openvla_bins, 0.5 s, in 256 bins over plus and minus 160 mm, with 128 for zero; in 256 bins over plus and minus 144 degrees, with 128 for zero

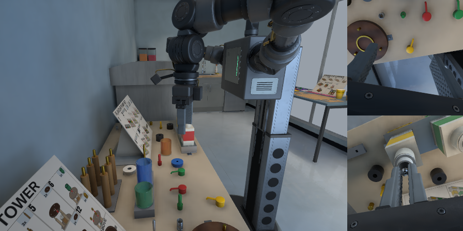R 53 -68 1182, 1 96 29, -1 29 -96, 11. L 35 27 549, 1 96 29, 29 -28 91, 78. Base. Camera 486, -1 -96 -29

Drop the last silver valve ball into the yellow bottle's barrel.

127 135 130 128 128 128 65 128 128 128 128 128 128 180 128 128 128
